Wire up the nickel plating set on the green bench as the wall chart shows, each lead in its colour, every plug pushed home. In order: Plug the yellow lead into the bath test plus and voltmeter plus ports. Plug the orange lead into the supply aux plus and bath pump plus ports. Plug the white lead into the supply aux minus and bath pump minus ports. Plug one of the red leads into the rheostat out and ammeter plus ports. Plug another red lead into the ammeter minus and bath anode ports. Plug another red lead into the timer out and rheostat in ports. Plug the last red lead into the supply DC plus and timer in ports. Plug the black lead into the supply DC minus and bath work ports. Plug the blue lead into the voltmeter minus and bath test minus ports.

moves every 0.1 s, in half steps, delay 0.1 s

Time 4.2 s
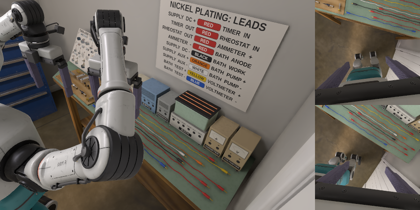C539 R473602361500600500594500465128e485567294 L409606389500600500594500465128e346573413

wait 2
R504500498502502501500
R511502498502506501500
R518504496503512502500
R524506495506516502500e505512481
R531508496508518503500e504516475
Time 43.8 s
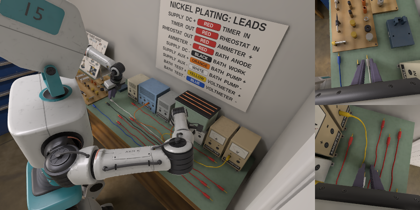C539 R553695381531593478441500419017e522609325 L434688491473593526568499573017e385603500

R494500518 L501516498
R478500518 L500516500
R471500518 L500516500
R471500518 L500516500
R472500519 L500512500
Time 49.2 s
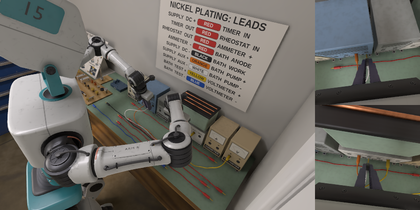C539 R542683422525593527574500432011e521607330 L498683463525593527574500432011e424600488

R510500513 L510500510
L508500509503500500500
hold
L502500504501500498500
hold
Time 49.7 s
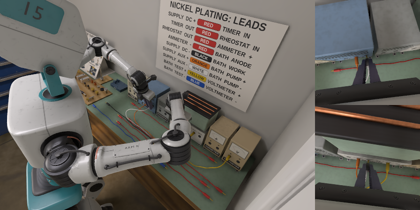C539 R544683424525593527574500432011e521608332 L500683464525593528574500432011e424601488

hold
hold
hold
R510500510 L509500512
R516500518 L517500521
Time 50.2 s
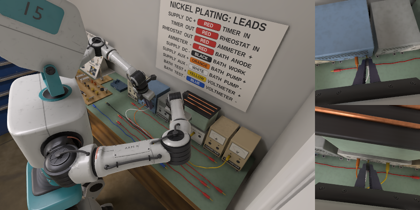C539 R544683424525593527574500432011e521608332 L500683464526593528573500432011e424601488

R518500519 L517500521
R518500519 L517500521
L516500518
L510500513
R505500507 L505500507e500490497
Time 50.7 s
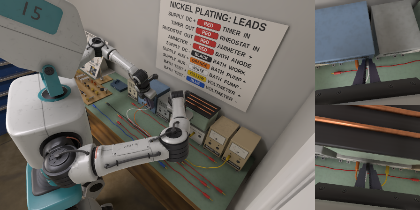C539 R546683426524594526574500432011e520609335 L502683466525593527573500432011e425601488

R498500499 L498500499
R497500498
hold
L497498500
hold
R498500499500500500514 L497498500500500500514
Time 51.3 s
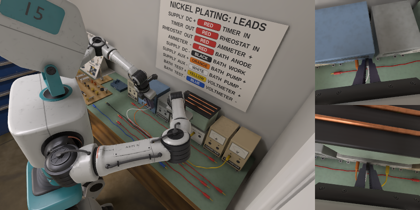C539 R546683426525593527574500432011e520608334 L502683466526592528573500432011e424600488

R498500499500500500509 L498498499500500500509
hold
hold
R500494497e498488499 L497494498500498500500
R497472490502506501500 L489474494500492500500
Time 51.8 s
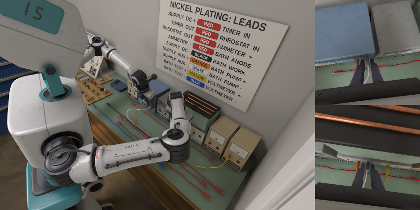C539 R545683426525593527574500432020e520608333 L502682466526592528573500432020e424600488

R495450481503514502497 L481450492498486499497
R505454471503524502500 L476454499497476495500
R519474466505534504500 L477474507497468495500
R527486465505538504500 L477488513497464495500
R530490465506536502500 L477492513495462493500
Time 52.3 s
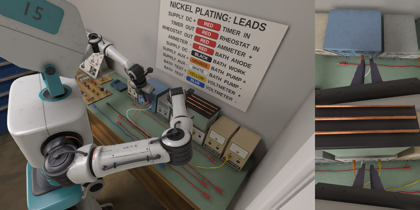C539 R548673419529592525557504418017e520603328 L496673466523592531586495449017e421596489

R530492462506536502500 L475492516496462492500
R531494461506536505500 L474494517496464492500
R534496460506536505500 L471498518495464493500
R535498459505536504500 L468498518495464493500
R535500456505538504500 L466498521497464495500
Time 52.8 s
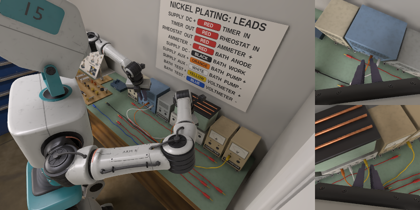C539 R555672409533592520529511405017e520602322 L490672470519592534597488479017e417596491

R533500458506538502500 L464500523497464495500e474496510
R535500459506536502500 L464502520495464493500e475496509
R532500459506536502500 L465502518495464493500
R532502459505536504500 L468504518497462495500
R531504461505536504500 L471506518497464495500
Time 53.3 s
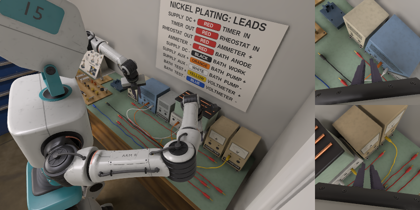C539 R566672396537592512491517402017e521602316 L479672476512593535597481517017e410595494

R531506461508536503500 L472510516495464493500
R531510461508536503500 L470512515496464492500
R530514462505536504500 L473514515496464492500
R527516463505538504500 L476516514495464493500
R528520464506536502500 L476518514497464495500
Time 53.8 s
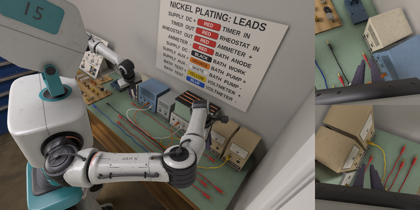C539 R573674387536593506460521411017e521604314 L472674480507593535585476547017e405598496

R527522465506534502500 L479518511497464495500
R519518472504528501500e500502497 L482516506497472495500
R514512483503520502500 L488512506498480496500
R507506491502510501500 L493506505498490499500
R502504497 Le498494499
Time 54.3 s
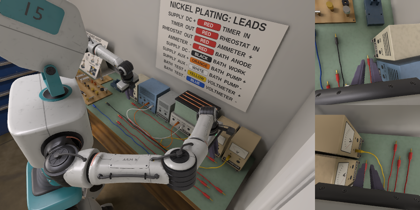C539 R580679378534594500435524428017e521606313 L467679483502594533566474571017e402601497

hold
hold
hold
hold
R503518510 L508518499503498502500
R505538519 L518538499503496505500
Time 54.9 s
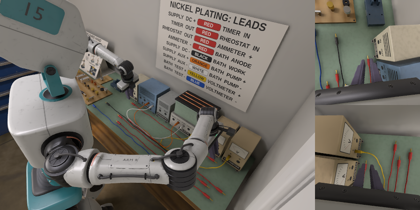C539 R580679378535594500435524428017e521606313 L467679483501595533566474571017e401600497

R507550521500502500500 L522550502502496507500
R505550519 L518550504502498504500
R506544512 L511544506
R508538509501500498500 L508538506500500500500
R505526507 L506524505
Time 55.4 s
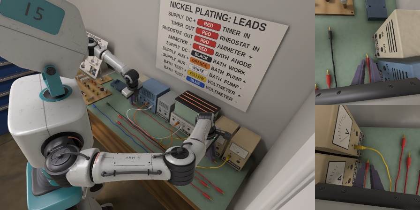C539 R581691383535594499434524428017e522612319 L471691484496594535565476572017e411605496

R502514504 L503512502
L502504501
hold
hold
R500504500500500500483 L500502500500500500483
hold
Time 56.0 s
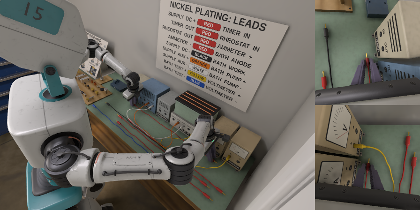C539 R582694384535594500435525428017e522614320 L472694485496594535565476572017e412607495

hold
hold
hold
hold
hold
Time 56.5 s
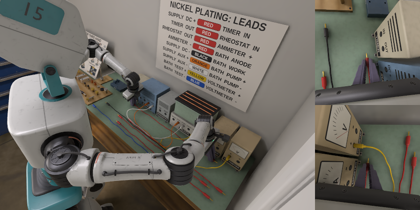C539 R582694384535594500435525428011e522614320 L472695485497594535565476572011e412607495

hold
R482484484499496502500 L488486483500504500500
R466466468497492500500 L474466465500508503500
R465454470496484499500 L476448456500516503500
R471456482492476501500 L488440457499522504500e494464495
R484468495489470501500 L506444467499530507500e505464491
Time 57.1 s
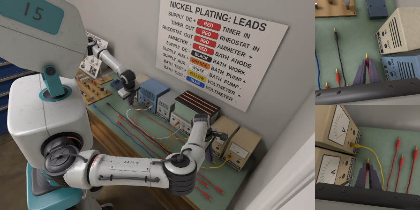C539 R576687379536593501442523422011e522610312 L468686477499594535571476566011e410604496

R493478502487468500500 L520446475499534507500e509470489
R498486506487466500500 L528448481499534507500
R498486509487464500500 L531446484499536507500
R500484510490464500500 L534450483499536507500
R501484508490466500500 L538456481501536506500
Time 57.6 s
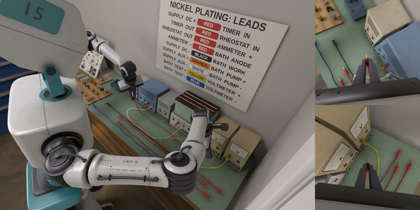C539 R574682380535594501470513405011e521606311 L474671471504594534590482539011e412595493

R503484510488466499500 L540466478501536506500
R502484514488466499500 L544476476499536504500
R500486516488466499500 L549488473499534504500
R499488514487466500500 L552496470499534504500
R500492513489466501500e499488512 L556504468501536506500
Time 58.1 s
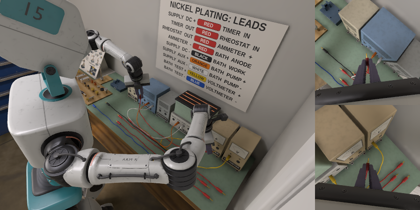C539 R574677383535594503503502400011e521605312 L486664464510594532599487507011e418592489

R500494513490464500500 L557508466501536506500
R499496512488464499500 L557508466499536504500
R497500513488466499500 L554510466498536506500
R497502513490466500500 L552516467498536506500
R497506513490466500500 L550522466499536504500
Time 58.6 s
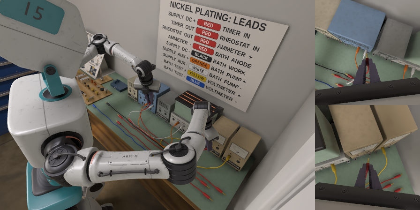C539 R574676387534594505536491407011e521603315 L501667455514595527596494472011e430594482

R497508513488466499500 L544528466500536503500e533510475
R496510512488466499500 L540534468499536504500e531514476
R496512512487466500500 L536540470501536506500
R496512512490466500500 L532542469501534506500
R495510509493474499500 L524536476500526503500
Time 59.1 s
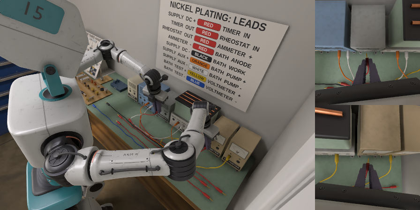C539 R573679390533594505564482425011e521604318 L513676446517596521581499442011e440599475

R496508505494482501500 L518524484499518502500
L510512490499510502500
R499502502498498499500
R500500500
hold
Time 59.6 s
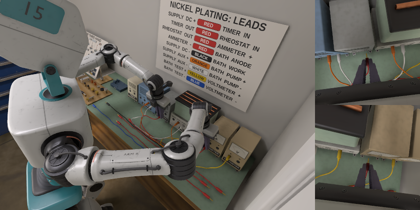C539 R572680391532594506572479434011e521605319 L516680443517597519574500432011e443603472

hold
hold
R505506504 L505508507
R510512510500500503500 L509514512
R510512513 L511512511
R509504512 L511502509
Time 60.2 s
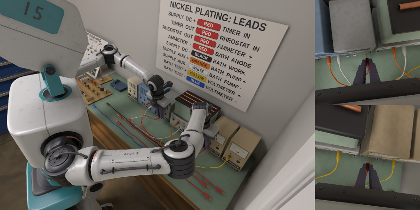C539 R573681392532594505572479434011e521606321 L517681444517597519574500433011e444604472

R509500512501500498500 L510498510
R510500510 L510500510
R508500509 L508500509
hold
hold
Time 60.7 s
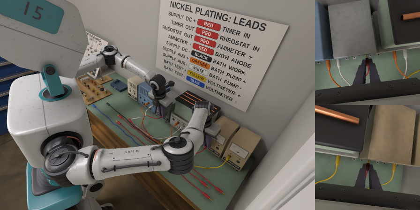C539 R575682395532595506572480434011e521607324 L519682446517597519574500432011e444604472

R510500510 L511500511
R518500519 L518500519
R518500519 L518500519
R518500519 L518502519
L516502518
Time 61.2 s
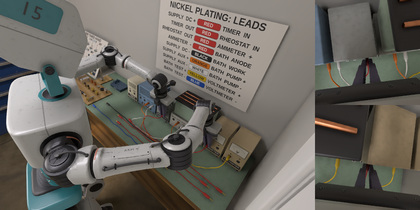C539 R577682396531595505572480434011e521608328 L521682448516597518574500432011e445605471

hold
R506500505 L505500507
R498500499 L500500500
R497500498 L498500499
L497500500501500498500
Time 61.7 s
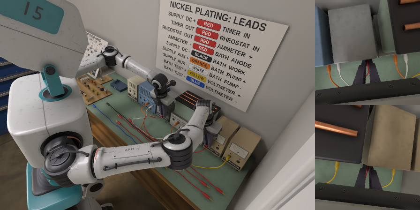C539 R577682397532595505572480434011e521608328 L521682448517597519574500432011e445605472

R498500499
hold
R498500499500500500514 L500500500500500500514
R498500499500500500509 L500500500500500500509
hold
